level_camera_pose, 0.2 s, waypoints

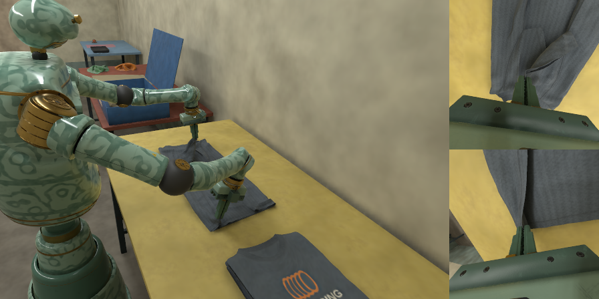R 7 676 838, -30 94 -15, 84 33 43, 3. L -119 608 1336, 10 99 4, -89 11 -45, 3. Base. Camera 726, 2 45 89, 100 -4 0
R502669459470594485584533543003 L470652584510599504411511455003 B500500500

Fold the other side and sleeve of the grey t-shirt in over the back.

R503669460470594485584533543006 L471653584510599505411511455006
